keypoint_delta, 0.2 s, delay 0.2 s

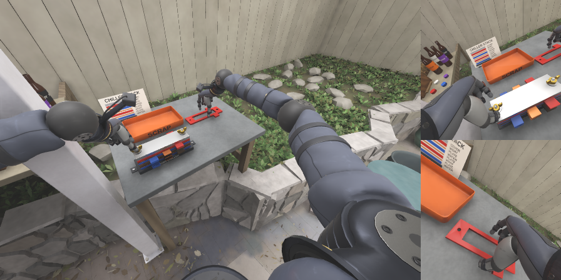R -33 434 678, -8 100 -4, -57 -1 82, 44, tips 15 5 125, 16 82 126, 6 45 63, -10 43 56, -22 41 51. L -252 353 357, 24 96 16, 57 0 -82, 21, tips 15 -22 125, 16 -72 125, 6 -43 74, -10 -40 66, -22 -39 60. Base. Camera 466, 0 69 73, 100 0 0

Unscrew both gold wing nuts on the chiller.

R480459428489498487484498495t501501500i499505500m500499510r500498507l500498506 L500500500503500496498500503t500500500i500500500m500500500r500500500l500500500 B500500500
